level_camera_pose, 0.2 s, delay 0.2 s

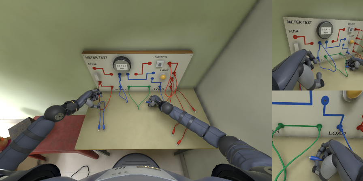R 101 694 426, -55 82 16, 27 0 96, 1, tips 18 34 106, 20 56 108, 6 43 71, -9 40 63, -21 39 56. L -202 502 325, 67 72 19, 0 26 -97, 17, tips 17 -24 107, 17 -69 108, 6 -43 74, -10 -40 66, -21 -39 60. Base. Head 0 52. Camera 694, 0 78 62, 100 0 0
R525674357445582516527500596001t500500500i500500500m500500500r500500500l500500500 L449626331567572519500526403017t500500500i500500500m500500500r500500500l500500500 B500500500 E500500

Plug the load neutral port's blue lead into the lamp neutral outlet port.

R525666355443580517535504594000t500506497i500493497m500500495r500500496l501501497 Ll501500499
